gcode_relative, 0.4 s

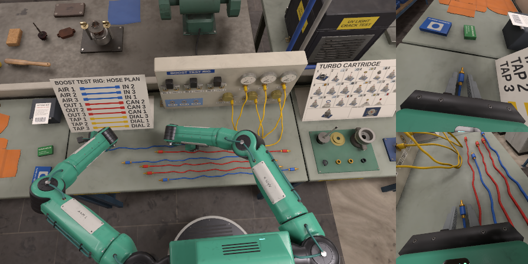R 590 8 26, -2 -75 -66, -100 2 0, 24. L 605 608 26, 1 75 -67, 100 -3 -2, 23. Base. Camera 152 86 1270, 37 -3 -93, -8 -100 0

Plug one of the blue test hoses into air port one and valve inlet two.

T1 G91 G1 X-0.2 Y0.3 Z-9.7
T2 G91 G1 X0.0 Y-0.6 Z-9.5
